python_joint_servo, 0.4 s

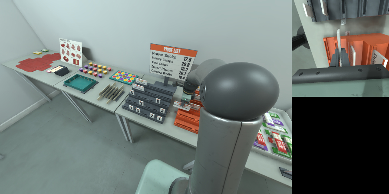R joints -41 22 -31 108 14 54 -86, 493 131 160, 0 0 -100, 100 1 0, 5. Torso joints 533. Base. Camera 5 184 684, 62 28 -73, 42 -91 0
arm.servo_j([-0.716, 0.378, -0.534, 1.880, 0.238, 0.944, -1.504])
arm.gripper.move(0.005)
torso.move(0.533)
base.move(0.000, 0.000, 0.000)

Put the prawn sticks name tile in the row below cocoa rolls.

arm.servo_j([-0.631, 0.356, -0.548, 2.004, 0.244, 0.845, -1.628])
arm.gripper.move(0.000)
